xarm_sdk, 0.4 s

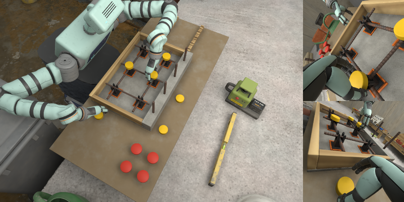R 390 -320 242, -19 19 -96, 71 70 0, 65, tips 13 1 104, 18 79 105, 3 78 105. L 541 -21 295, 14 19 -97, -1 98 19, 40, tips 13 -11 105, 18 -63 106, 3 -63 105. Base. Camera 843 -592 1217, -22 41 -88, 88 48 0
right.set_servo_cartesian([390.1, -319.8, 241.8, -179.9, -15.9, 134.8])
right.set_gripper_position(688)
right.move_thumb(12.5, 0.6, 104.2)
right.move_index(17.9, 78.7, 105.1)
right.move_middle(3.3, 78.3, 105.1)
left.set_servo_cartesian([541.2, -21.4, 294.8, 169.0, 8.2, 178.7])
left.set_gripper_position(417)
left.move_thumb(13.0, -10.8, 104.6)
left.move_index(17.6, -62.9, 105.6)
left.move_middle(3.5, -63.1, 104.8)
base.move(0.0, 0.0, 0.0)

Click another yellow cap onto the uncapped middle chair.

right.set_servo_cartesian([389.9, -319.9, 241.8, -179.9, -15.9, 134.8])
right.set_gripper_position(691)
right.move_thumb(12.7, 0.3, 104.2)
right.move_index(17.8, 78.8, 105.1)
right.move_middle(3.3, 78.3, 105.0)
left.set_servo_cartesian([540.6, -18.0, 286.8, 168.4, 8.0, 178.6])
left.set_gripper_position(258)
left.move_thumb(13.9, -23.2, 103.4)
left.move_index(17.2, -54.7, 104.4)
left.move_middle(3.6, -59.8, 103.9)
